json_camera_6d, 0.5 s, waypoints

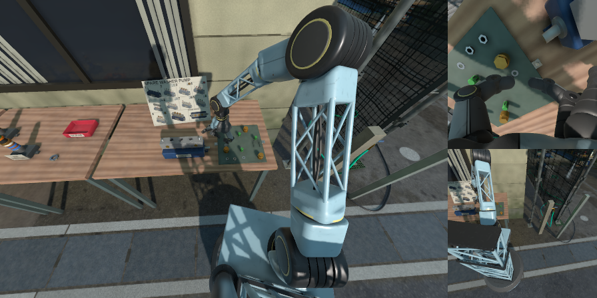R -14 -63 936, -1 58 82, -81 -48 33, 24, tips 0 -26 158, 30 124 157, 0 21 160, -30 124 157. Base. Camera 1626, 0 -57 -82
{"arm": {"position": [-0.014, -0.063, 0.936], "rotation": [-0.586, 0.658, -0.473, -0.810, -0.482, 0.334], "gripper": 0.024, "thumb": [0.000, -0.026, 0.158], "index": [0.030, 0.124, 0.157], "middle": [0.000, 0.021, 0.160], "ring": [-0.030, 0.124, 0.157]}, "base": [0.000, 0.000, 0.000]}

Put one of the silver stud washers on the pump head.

{"arm": {"position": [0.012, -0.043, 0.972], "rotation": [-0.525, 0.693, -0.494, -0.851, -0.427, 0.305], "gripper": 0.020, "thumb": [0.000, -0.024, 0.158], "index": [0.030, 0.124, 0.158], "middle": [0.000, 0.021, 0.161], "ring": [-0.030, 0.124, 0.157]}, "base": [0.000, 0.000, 0.000]}
